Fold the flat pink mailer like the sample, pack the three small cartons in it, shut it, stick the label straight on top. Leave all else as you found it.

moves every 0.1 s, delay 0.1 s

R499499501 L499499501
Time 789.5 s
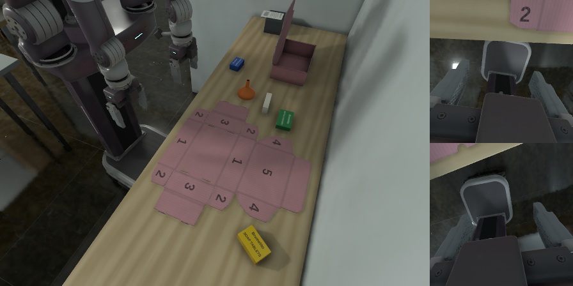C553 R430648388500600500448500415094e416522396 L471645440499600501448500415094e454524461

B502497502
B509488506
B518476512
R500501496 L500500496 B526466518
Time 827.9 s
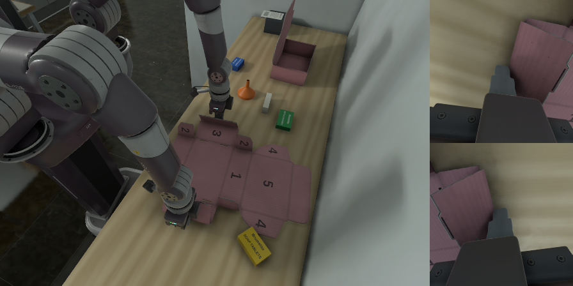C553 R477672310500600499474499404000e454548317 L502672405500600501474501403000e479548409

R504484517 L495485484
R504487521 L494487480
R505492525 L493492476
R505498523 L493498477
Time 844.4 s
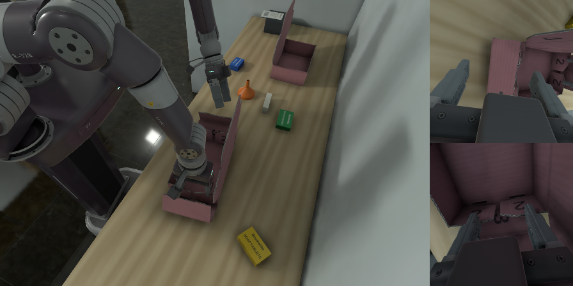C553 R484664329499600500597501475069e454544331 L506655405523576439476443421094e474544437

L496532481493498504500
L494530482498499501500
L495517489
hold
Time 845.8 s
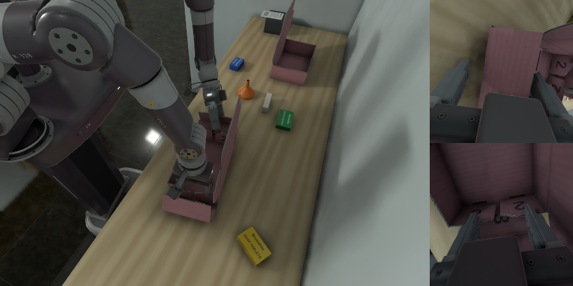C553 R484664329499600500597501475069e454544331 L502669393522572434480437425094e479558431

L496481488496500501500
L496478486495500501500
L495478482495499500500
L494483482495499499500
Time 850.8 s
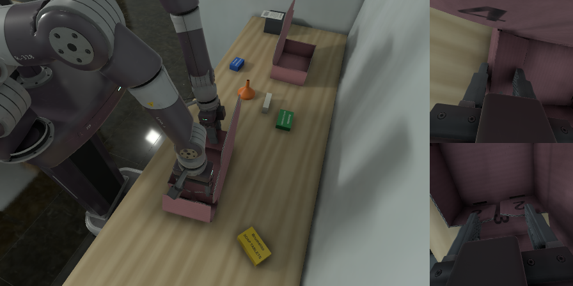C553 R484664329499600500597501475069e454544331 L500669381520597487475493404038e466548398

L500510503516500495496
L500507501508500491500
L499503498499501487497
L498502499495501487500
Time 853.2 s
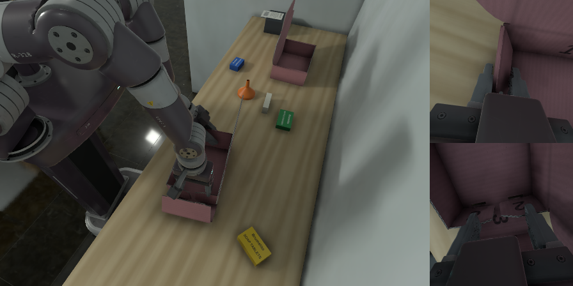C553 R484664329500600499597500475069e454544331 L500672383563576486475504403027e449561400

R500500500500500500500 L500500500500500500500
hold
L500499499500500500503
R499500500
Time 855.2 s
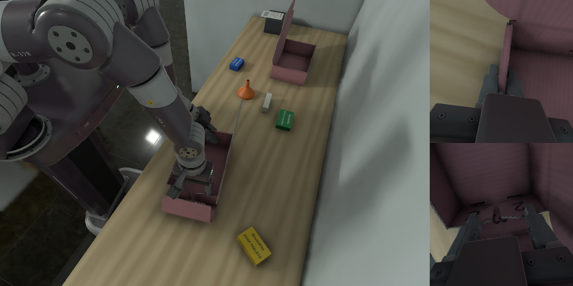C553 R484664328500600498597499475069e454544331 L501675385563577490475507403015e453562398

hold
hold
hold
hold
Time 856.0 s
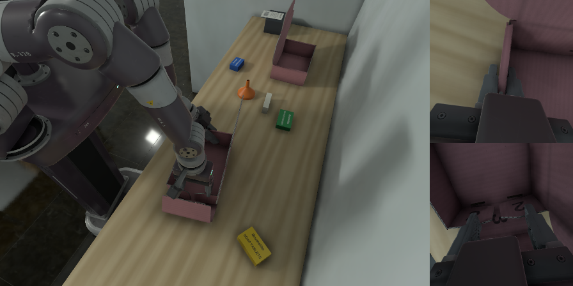C553 R484664328500600498597499475069e454544331 L501675385563577490475508404015e454562398

L501515500e506515493
L501514500e505515495
Re502506499 L501513500501502497510e506514494
R502501499500500500500e501507499 L502501500500500500500e499500501
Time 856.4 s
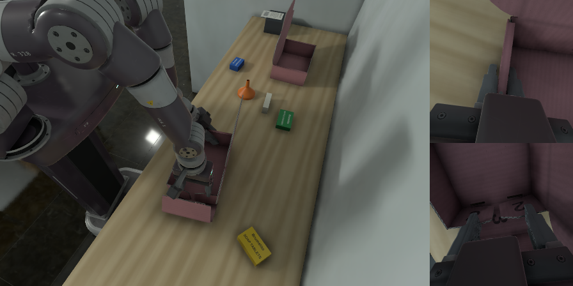C553 R484664328501600498597499475069e454544331 L500676385562578490475508403026e456563396

L502499500
R501501500
hold
L500500500500500497497
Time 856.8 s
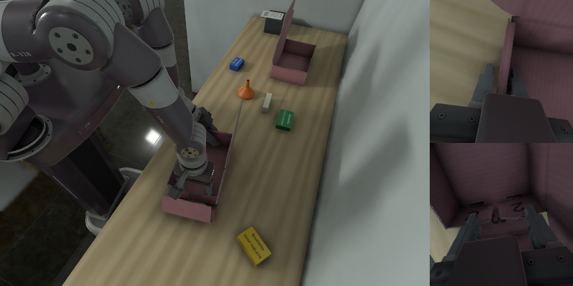C553 R485664328501600498597499475069e453544331 L501676385560579491476507403026e455562397

L500501500500500498500
L499501500500500499497
hold
L500503500500500497500
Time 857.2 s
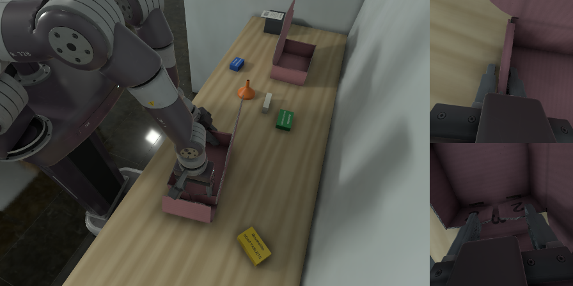C553 R485664328501600498597499475069e453544331 L501676384561579491476508403020e455562397

L500507500500501495500
L499510501500501494500e503516495
L499512501e505515493
Le503515495
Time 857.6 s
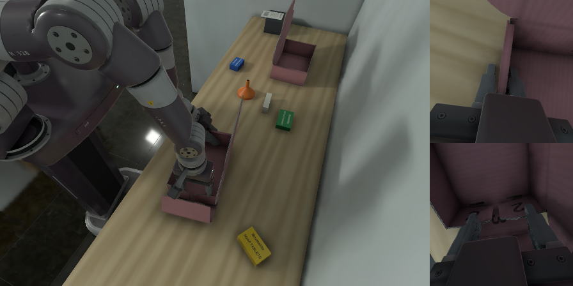C553 R484664328501600498597499475069e454544331 L501676384564577490475509404020e456563396

L499513502
hold
hold
R497481499497506498500 L499511502499500495490
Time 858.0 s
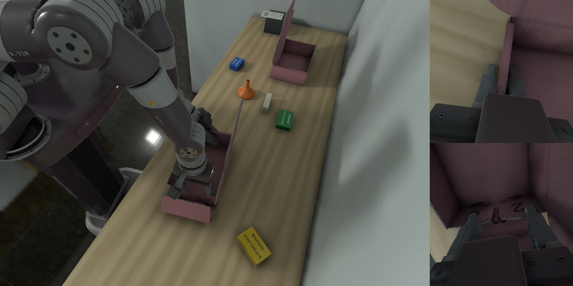C553 R484664328500600498597499475069e454544331 L501676384562578490474508404020e457563396

R494463497494513496504 L499509502
R491462496491520493500
R488472494488526491507
R488479492488528489500 L500509502501500494494
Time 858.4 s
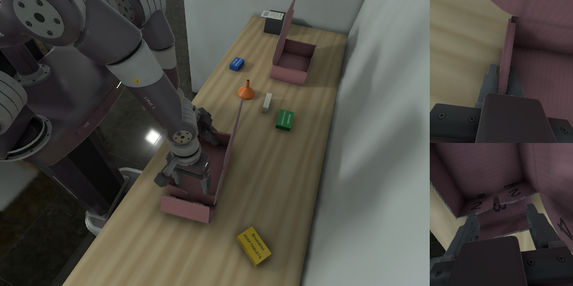C553 R481652327506599488589489455077e443533335 L501676384561578490475507404015e457562396

R489482488490528487504
R491486484492528486500
R493489480494528485505
R495493477496528484500
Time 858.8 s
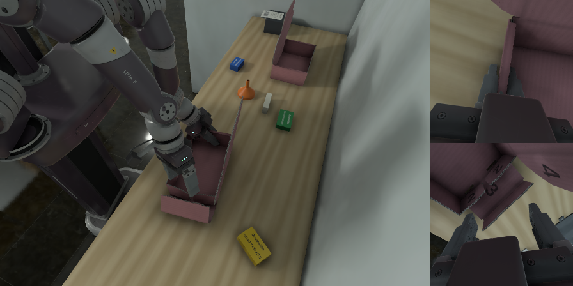C553 R476645321516594470559467427086e430531337 L501676384561578490475507403015e457562396

R496496476500527483503e481504493
R498499478508525484500e490499488
R500502481515523487500e497495483 Le498515495
R501506484521520489500
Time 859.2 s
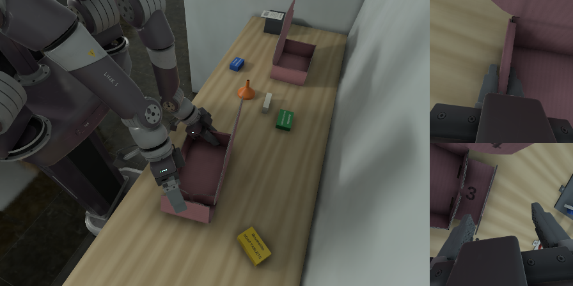C553 R474644312525591468519463409089e424531332 L501676384561578490475507403015e457562396

R503508488524516491503
R504508491527513492500
R506508492528510492500
R506509493529509492500
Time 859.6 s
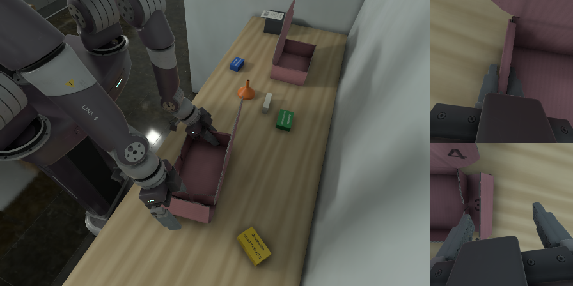C553 R476647307533594496493499400092e434528316 L501676384561579490475507403015e457562396

R507509495530509493500e514514452
R506510497530508493500e505525455 L500509502501501493500e497516496
R505512500529508493500e503517473 Le501516494
R508520505523507494500
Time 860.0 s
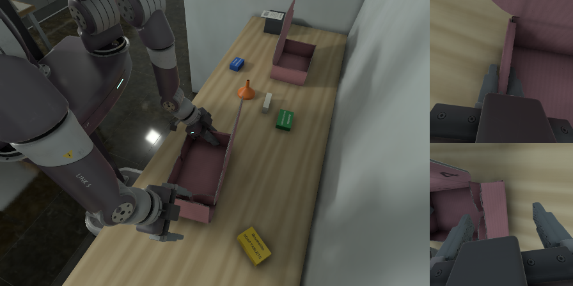C553 R478651306543584532482543412092e438537297 L501676384561578490475507404015e457562396

R508529512518505495500e515543474 Le498516494
R508532517510503496500 L500508502501500493500
R507533519
R504521513499500500500
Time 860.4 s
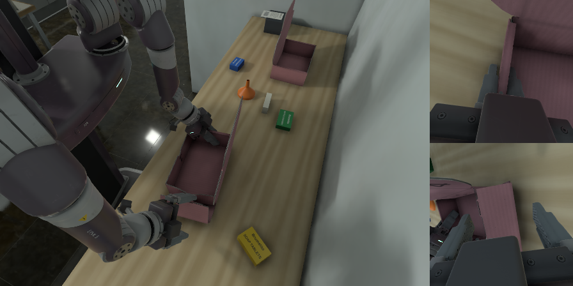C553 R481663311550573547479563425092e445554291 L501676384561578489474507404015e457562396

R501506505
R500500501
hold
hold
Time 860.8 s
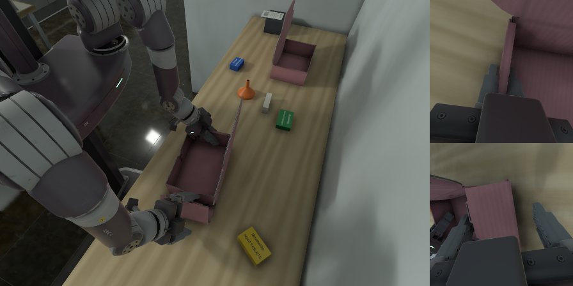C553 R482666313550573546479562424092e446555292 L501676384561578489474507404015e457562396

hold
R501500501
hold
hold
R501499500
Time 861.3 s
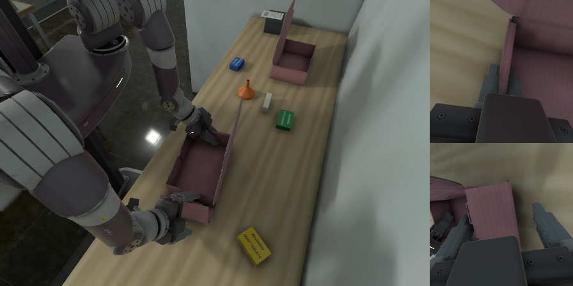C553 R482666313550573546479562424092e446555292 L501676384561578489474507404015e457562396

hold
hold
R497507507
R495512513500501500500
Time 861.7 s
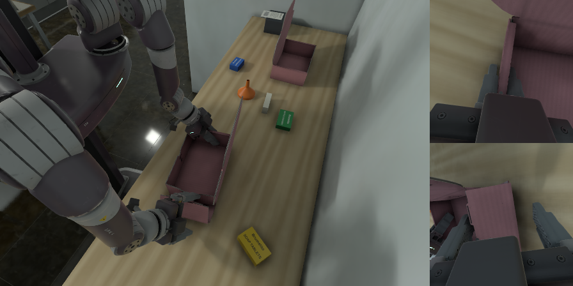C553 R482667314550573546479562424092e446556292 L501676384561579489474507404015e457562396

R498507515501501499500
R502498515502500499500
R503489514503500499500
R503482512504500499500
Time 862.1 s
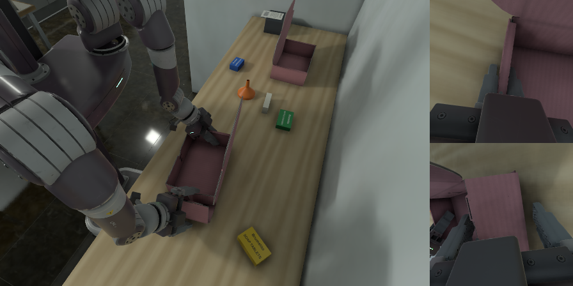C553 R482667320552571547479564426092e448557296 L501676384561579489474507404015e457562396

R504478514504501498500
R505479517504501497500
R505483519505501497500
R504489517505501497500
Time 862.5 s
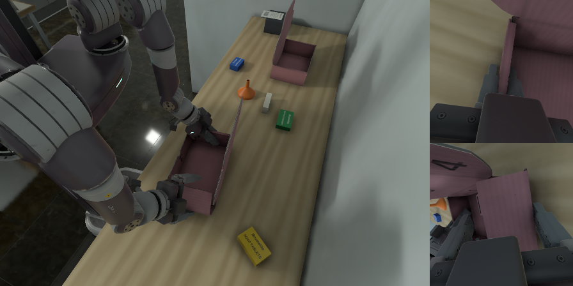C553 R483659327555567550480569430092e448551300 L501676384561578489474507404015e457562396

R504495514503501498500
R503499510501501498500
R501501506500501499500
hold
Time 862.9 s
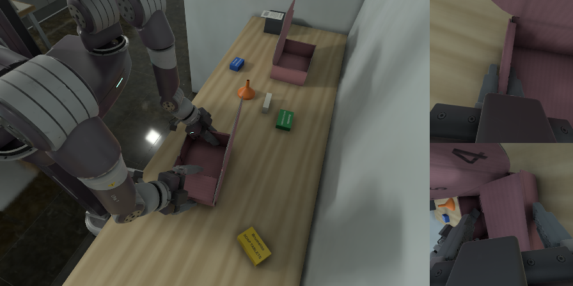C553 R485658331557564551481571432092e449551303 L501676384561578489474507404015e457562396

hold
R500500501500500500464
hold
hold
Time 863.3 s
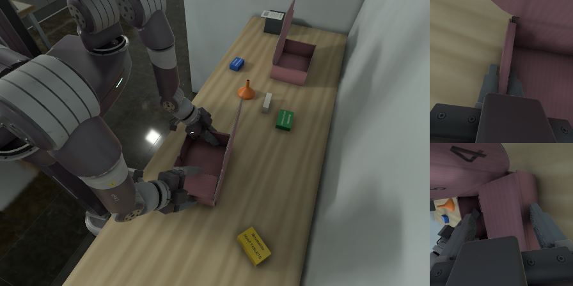C553 R485658331557565550481570432056e449552303 L501676384561579489474507404015e457562396

hold
R500499500499500500497
R500501500494501500500
R501503501488502500497
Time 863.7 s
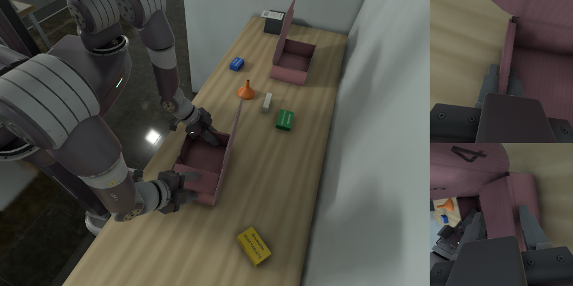C553 R484658330558567548480568429053e449551304 L501676384561578489474507404015e457562396

R501505503484503500500
R500505503482504501500
R499505503481503501500
R499506503481503500496
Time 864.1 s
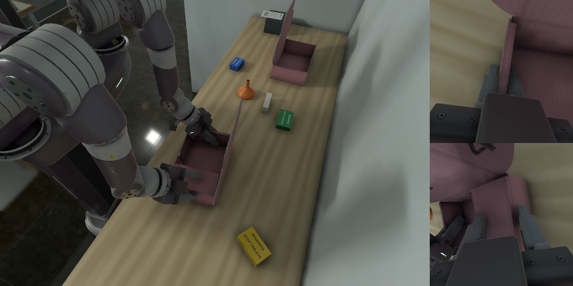C553 R485660331559576526477547415050e449547316 L501676384561578489474507404015e457562396

R500507503481503500500
R500509503482502500496
R500510503482501500500
R500513504482501500496
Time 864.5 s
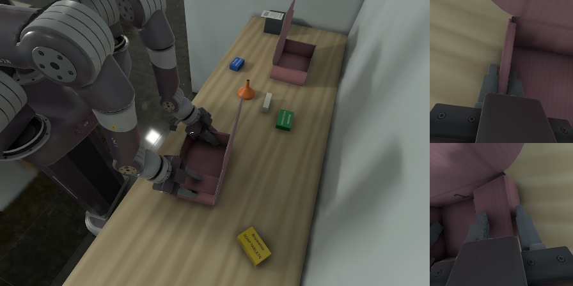C553 R484664331560580502474522406043e450548330 L501676384561578489474507404015e457562396

R500515503482501500500
R500518503483500500490
R499518500488500500488
R500518500493500500490
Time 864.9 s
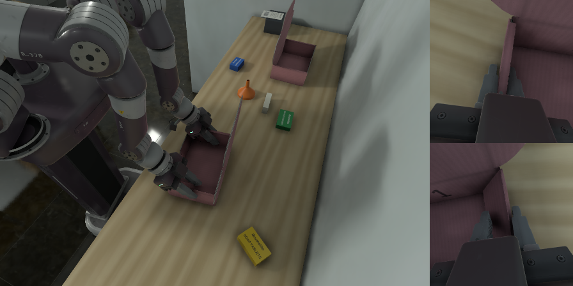C553 R483669329560577481473497404031e452556341 L501676384561578489475507404015e457562396

R502515497496500500490
R503514495496500501490 L501509500
R504512496497501501490
R504510499498501501490
